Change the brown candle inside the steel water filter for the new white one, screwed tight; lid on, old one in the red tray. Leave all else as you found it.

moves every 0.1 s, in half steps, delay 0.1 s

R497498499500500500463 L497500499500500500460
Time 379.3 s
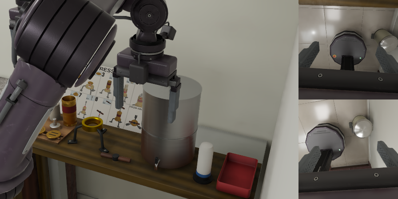C527 R505601426500600501591501458110e481536354 L429600496500600500591500458110e368539447

R481506497e497498497 L498496501506500498460
R456518493e495500485 L502492506515500494460
R428528490 L502486510524500490500
R408536490 L505482511529502487500e453488507
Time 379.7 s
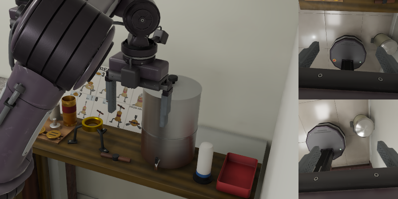C527 R496605425500600500591500458100e481537349 L431599498504599510591501458103e362538449

R401540488500500500500 L512478512532504484460
R403542487 L520478511534506483472
R415538491 L527482506530510483500
R431530493 L532486497524518485500e470504517
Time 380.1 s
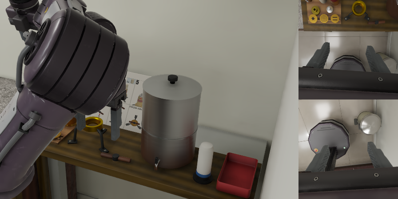C527 R476614423501600500591499458073e486542346 L435595500516593533589501454061e352535450

R456518495 L535494485514526487500e480514528
R481506497 L537502475503532492500e490518528
L537508469496536495500
R497498499 L538510466492536497500
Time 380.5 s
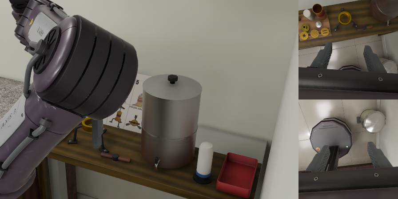C527 R471617422500600500591500458073e488543346 L444595496530590532576498435061e349538455

L537512464491536495500
L537512464493536494500
L535510465494536492500
L535510465494536492500
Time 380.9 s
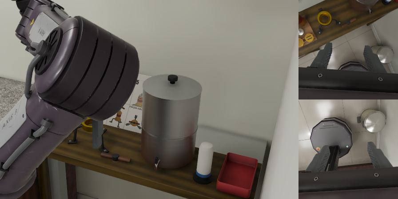C527 R471616422500600500591500458073e488543346 L453598488541590518555492417061e349542460

L536510467495534489500e503514518
L538510466497534488500
L535510465497534488500
L535508465498534486500
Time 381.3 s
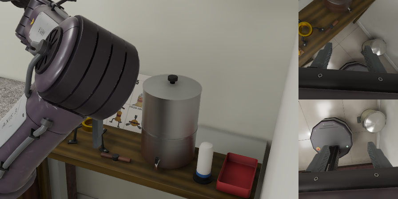C527 R471616422500600500591500458073e488543346 L461600481550586503530486406061e350545463

L534508468499534483500
L533508466499534483500
L535508465501532482500
L536508467503532481500
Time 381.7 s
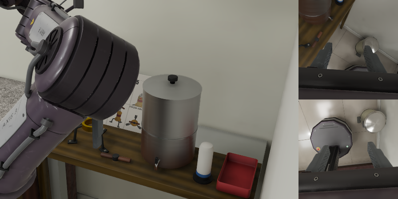C527 R471616422500600500591500458073e488543346 L470602474560579489503484401061e351550469

L535508465502532480500e512524517
L536506467502530480500
L534506468503528477500
L534506468505528476500
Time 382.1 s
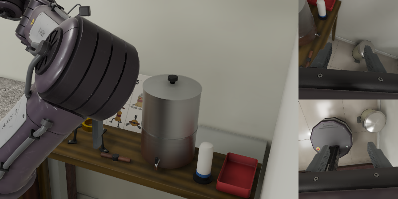C527 R471616422500600500591500458073e488543346 L479604467567570476478488403061e353556472

L534508468505526476500
L534506468504524474500
L527504473506520478500
L517502479504516483500
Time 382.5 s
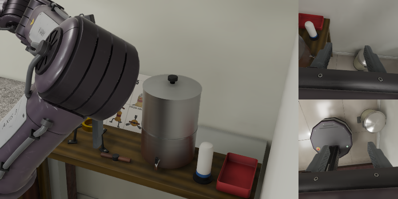C527 R471616422500600500591500458073e488543346 L486606461573559466459497409061e357562476

L510500487502510488500
hold
hold
hold
hold
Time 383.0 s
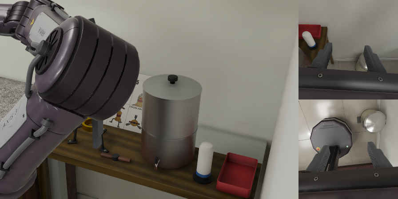C527 R471616422500600500591500458073e488543346 L488606459574556463455500411061e358564477

hold
R496498500 L495498498
R493498499
R495498498
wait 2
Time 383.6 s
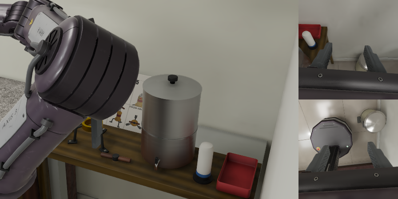C527 R471616422500600500591500458073e488543346 L488606459574556463455500411061e357564477

hold
B505501499
B512503498
B521506497
B528508497
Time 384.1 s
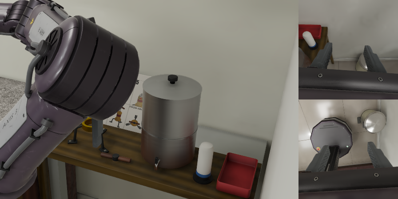C527 R472616424500600501591500458073e488543351 L489606461574556463455500411061e359564482

B536509496
B541510495
B545511494
B548512493
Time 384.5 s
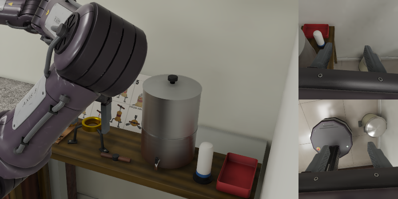C527 R475616441500600500590500456073e491543367 L493606477574556461454500411061e364564500

B551513493
B552513493
B551513493
B549512494
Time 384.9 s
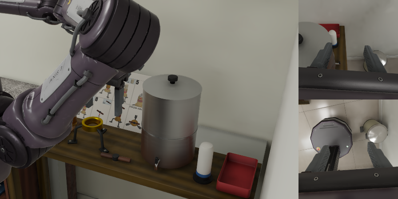C527 R481616462500600500589500454073e496543388 L500606498573556460452500412061e371564523

B546511494
L496496495 B542510494
B536509495
B530508496
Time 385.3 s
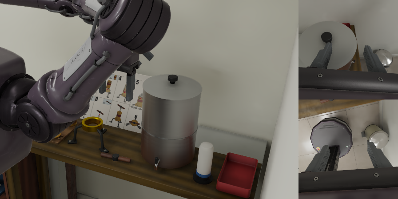C527 R486616478500600500588500453073e499543401 L505606514572556458450500413061e376564538

B523506497
B515504498
B507502499
hold
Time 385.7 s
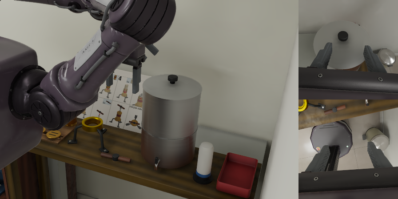C527 R489616488500600500588500452073e501543411 L509606524572556458449500414061e380564550

hold
hold
hold
hold
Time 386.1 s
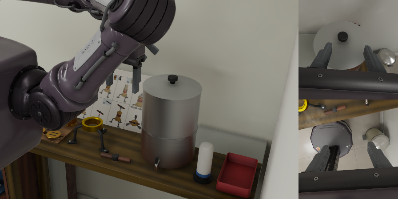C527 R489616487500600500588500452073e501543411 L509606523572556458449500414061e380564550

hold
hold
hold
L518514492
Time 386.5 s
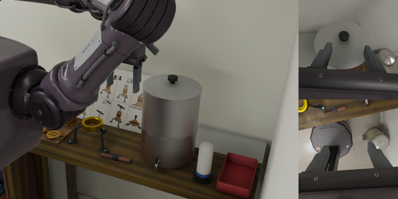C527 R489616488500600500588500452073e501543411 L509606523572556458449500414061e380564550

L540532487
L553544481
L554544479
L545540478
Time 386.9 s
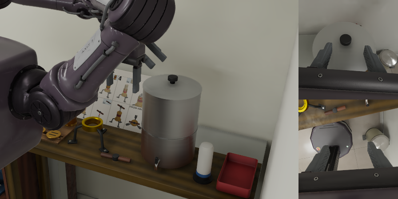C527 R489616488500600500588500452073e501543411 L517612521571556458449500414061e388568548

L535532480
L529526481
L525522483e533512481
L515514489
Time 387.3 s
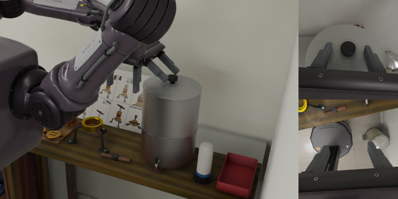C527 R489616488500600500588500452073e501543411 L527621516571556458449500414061e400573544

hold
hold
hold
hold
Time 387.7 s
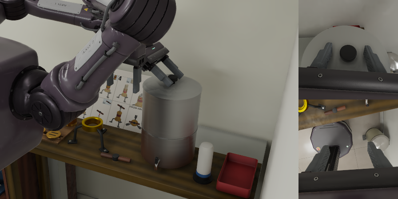C527 R489616488500600500588500452073e501543411 L528622516572556458449500414061e400573544

L496498500500500500485
L494498501500500500460
L494498501500498500460
L496498500500498500460
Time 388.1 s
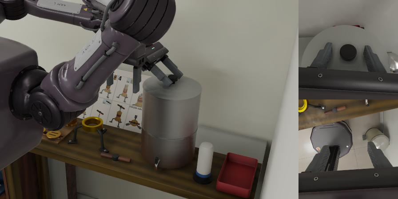C527 R490616488500600500588500452073e501543411 L528622516572556458449500414061e400573544

L497498499500500500460
L497498499500500500460
hold
hold
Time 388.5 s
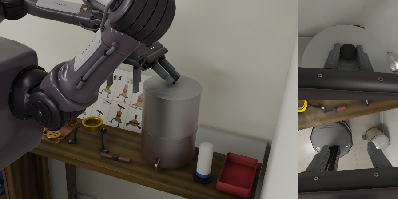C527 R489616488500600500588500452073e501543411 L528622516572556458450500413029e400573544

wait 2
L494474501
L486452504500498500500
L460454519501490502500
L432472534502482504500
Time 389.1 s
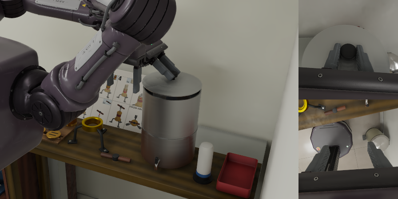C527 R490616488500600500588500452073e501543411 L526616517572556460451500413029e395569545

L413486546502478506500e419468529
L404494550502474506500e413472525
L404498550502472504500e407480523
R503500501500502500488 L404498550501474502500e405488517
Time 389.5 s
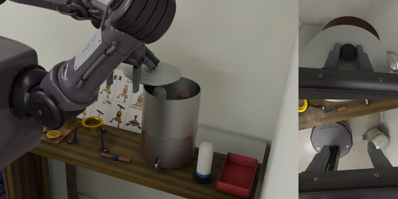C527 R489616488500600500588500452073e501543411 L507614527576559475469500405029e375563551

R518498512503508501500 L403496553501474502500e404492511
R535496526506516499500 L403498553500472500500e403498507
R552494541509526500500 L403498553501472497500e403504503
R565494550510530502500 L403498553501472497500e403508496
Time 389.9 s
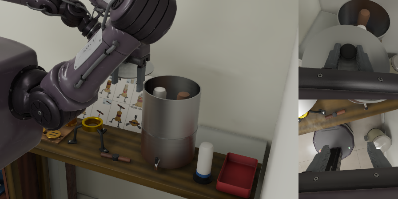C527 R495616492499600503583502444061e503543414 L486614538580560491489500401029e353562552

R571496554510532502500 L405496552500472496500e403516492
R574496555512534502500 L408496549499474494500e406524489
R571494554512534503500 L423498540500480496500e423524488
R567494549511532504500 L445496528498486496500e447520488
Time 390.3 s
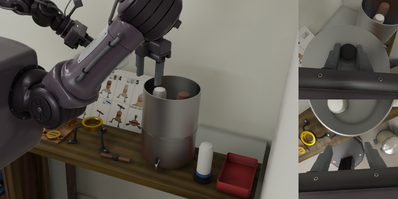C527 R509615503498599510569508428061e505543419 L468614548582557506507500400029e336565550

R557494541510526502500e519510533 L471496515499492498500
R541496528507518501500e522516525
R521498513e515512515
R505498502502502499500
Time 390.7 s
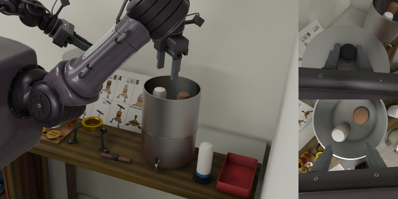C527 R522615513498599517553515416061e510546425 L461614552582556512514500401029e329568548

hold
hold
R497498497500500500500 L497498499
hold
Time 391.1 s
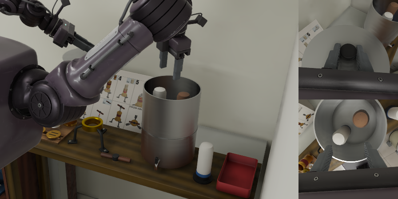C527 R522614513498598517552516416061e510546425 L461613552582556512514500401029e329568548

hold
L500498500
R497498499
hold
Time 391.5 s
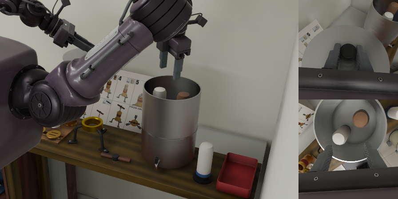C527 R522614513498599517552516416061e510546425 L461613552582556512514500401029e329568549

hold
hold
R517516499492512501492
R538538501485524500500
R550554505480530500500
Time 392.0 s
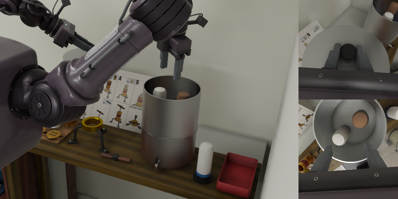C527 R525617513498599513547512413061e510546431 L461613552582556512514500401029e329568549

R554560503478532501500
R537562499485522500500e520528557
R514558498493510499500e529536527
R503550497499504498500
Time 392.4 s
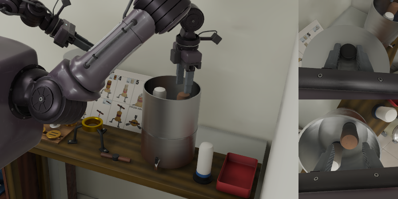C527 R535631514499600500530500405053e514551442 L461614553582556511514500401029e329568548

R498544496
R497538497 L497498497
R497532499500500500478e517522508
R497518499e512518508
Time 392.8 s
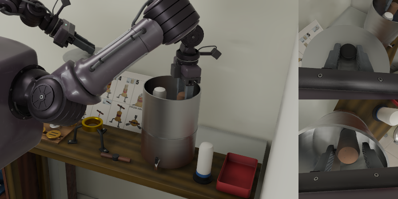C527 R535640514500600500529500404053e517555442 L461613552582556512514500401029e329568548

R499506498
hold
hold
R497496499
